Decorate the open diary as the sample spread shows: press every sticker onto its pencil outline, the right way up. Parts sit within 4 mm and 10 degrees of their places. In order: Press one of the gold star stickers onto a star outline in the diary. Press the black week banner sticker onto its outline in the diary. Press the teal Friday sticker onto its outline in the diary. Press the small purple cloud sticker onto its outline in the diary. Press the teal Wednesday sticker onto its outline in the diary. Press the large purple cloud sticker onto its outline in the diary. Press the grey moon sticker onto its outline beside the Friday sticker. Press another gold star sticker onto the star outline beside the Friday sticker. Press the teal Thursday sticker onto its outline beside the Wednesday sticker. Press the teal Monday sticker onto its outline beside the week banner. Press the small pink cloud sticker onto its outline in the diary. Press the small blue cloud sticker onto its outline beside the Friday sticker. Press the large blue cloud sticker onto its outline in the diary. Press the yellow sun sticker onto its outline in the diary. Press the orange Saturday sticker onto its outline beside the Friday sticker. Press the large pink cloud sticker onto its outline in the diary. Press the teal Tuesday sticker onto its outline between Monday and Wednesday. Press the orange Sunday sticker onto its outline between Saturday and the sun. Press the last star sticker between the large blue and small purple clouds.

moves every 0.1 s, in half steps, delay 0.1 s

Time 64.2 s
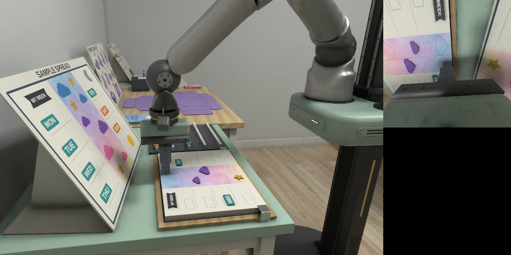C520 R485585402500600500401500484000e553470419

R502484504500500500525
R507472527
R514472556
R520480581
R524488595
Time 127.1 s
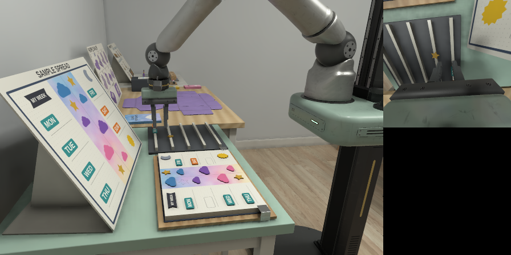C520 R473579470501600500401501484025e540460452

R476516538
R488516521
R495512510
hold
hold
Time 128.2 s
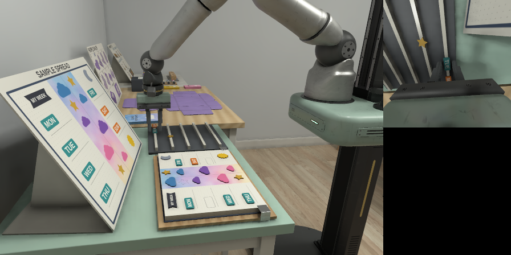C520 R468585477500600500401500484025e534467457

hold
R500500500502500502486
hold
R500500500500500500500
hold
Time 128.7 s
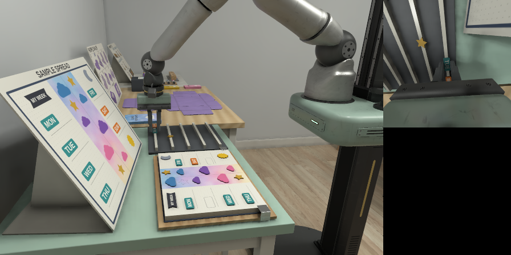C520 R468586477499600501401499484015e534467457

R500496500
R500484500
R506476485
R516472459
R527476432
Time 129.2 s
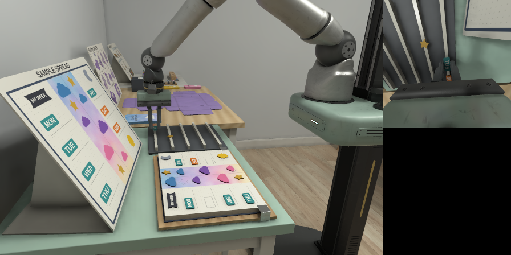C520 R469582474500600500401500484015e535465456

R533484413
R539492402
R541498398
R539500398
R539502400
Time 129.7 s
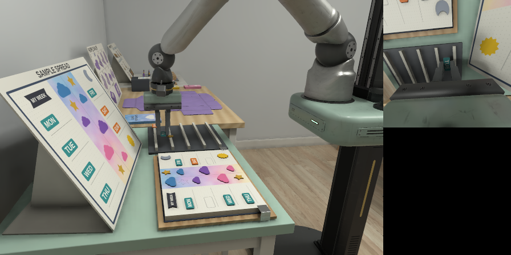C520 R479579449499600500401499484015e545459443

R539500400
R539500400
R539500400
R539500400
R539500398e540508446
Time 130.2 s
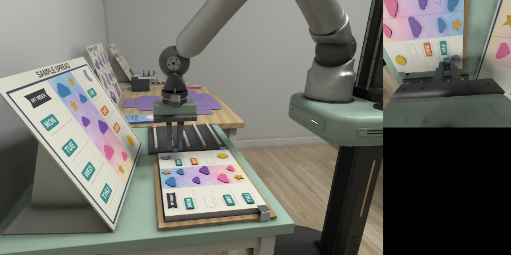C520 R492579418499600501401500484015e557458426

R539500400
R539502400
R539502400
R539500400
R539500400
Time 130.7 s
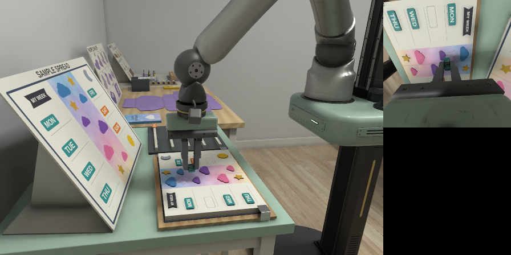C520 R502579393500600501401500484015e566461415

R536508407
R530518421
R522522444
R514522467498500500500
R506516485
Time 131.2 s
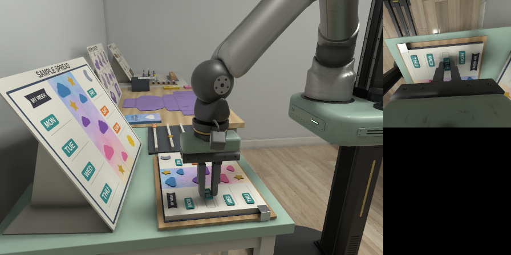C520 R510583372500600501401500484015e573467406

R501508494
hold
hold
hold
R500504500
R498508500500500500510
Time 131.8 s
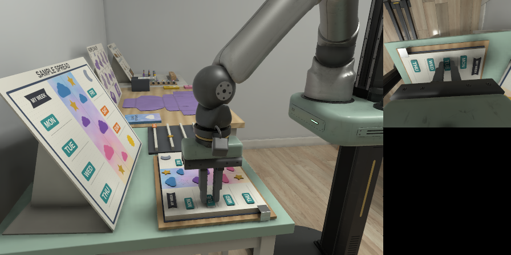C520 R510585371500600500401500484015e572469405

R498508500500500500503
R500502500500500500506
hold
hold
R500494500
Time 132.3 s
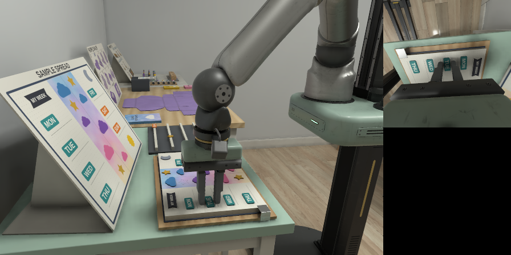C520 R510586371500600500401500484021e572470404

R500488500500500500479
R500490500
hold
hold
R500502500
R500510500
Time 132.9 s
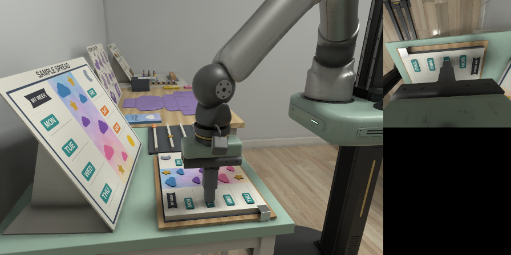C520 R510584371500600500401500484000e572469405

R500516500
R500512500
hold
hold
R500496500
R500484504500500500525
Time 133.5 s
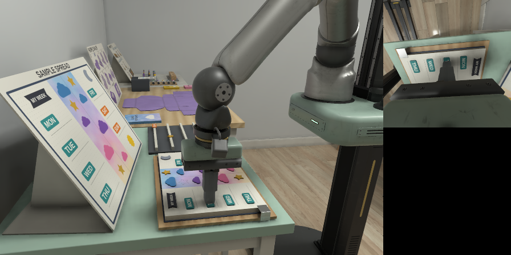C520 R510585371500600500401500484000e572470404

R491474527
R480472556
R469478581
R464486597
R463494603
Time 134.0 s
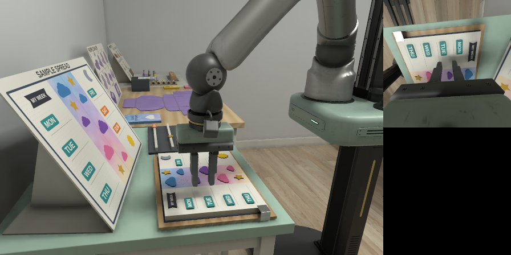C520 R506580382500600500401500484025e570463410

R463498603
R463500603
R463500603
R463500605
R463500605
